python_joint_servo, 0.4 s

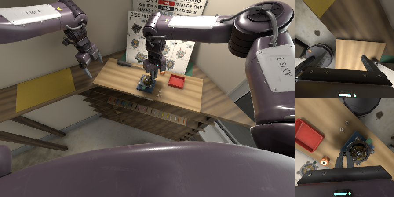R joints 100 14 -114 72 -72 16 128, 565 -79 77, 0 0 -100, -35 94 0, 9. L joints 108 22 -130 61 -68 30 15, 625 248 114, 0 0 -100, 92 -39 0, 110. Torso joints 755. Base. Camera 125 -5 589, 50 -5 -86, -9 -100 0
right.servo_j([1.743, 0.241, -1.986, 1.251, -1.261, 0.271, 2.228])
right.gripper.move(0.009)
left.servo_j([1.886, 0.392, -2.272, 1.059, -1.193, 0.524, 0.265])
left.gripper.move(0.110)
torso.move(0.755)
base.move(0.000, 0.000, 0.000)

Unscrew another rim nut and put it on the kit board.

right.servo_j([1.834, 0.207, -2.145, 1.296, -1.124, 0.379, 1.466])
right.gripper.move(0.000)
left.servo_j([1.883, 0.391, -2.273, 1.058, -1.191, 0.524, 0.264])
torso.move(0.756)
